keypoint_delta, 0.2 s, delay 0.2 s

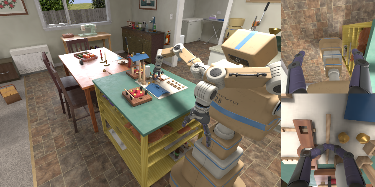R 145 737 1456, -12 98 13, -84 -3 -54, 0, tips 0 -7 144, 0 5 144. L 251 552 512, 0 100 0, -53 0 85, 126, tips 0 75 146, 0 -74 147. Base. Camera 768, -1 53 85, 100 2 0

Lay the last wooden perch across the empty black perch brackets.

R500495499500500501500500501t500501501i500500502 L500500500
